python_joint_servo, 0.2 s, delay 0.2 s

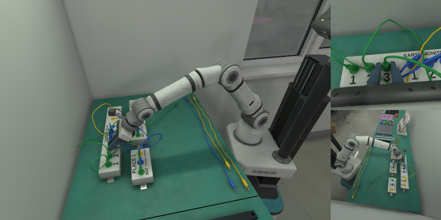R joints -27 36 73 -15 30 21, 762 325 866, 64 18 -74, 28 -96 0, 22. Torso joints 247. Base. Camera 471 822 1424, 9 -81 -59, -99 -10 -1
arm.servo_j([-0.471, 0.626, 1.282, -0.260, 0.525, 0.367])
arm.gripper.move(0.022)
torso.move(0.247)
base.move(0.000, 0.000, 0.000)

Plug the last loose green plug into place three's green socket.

arm.servo_j([-0.473, 0.602, 1.301, -0.260, 0.531, 0.368])
arm.gripper.move(0.020)
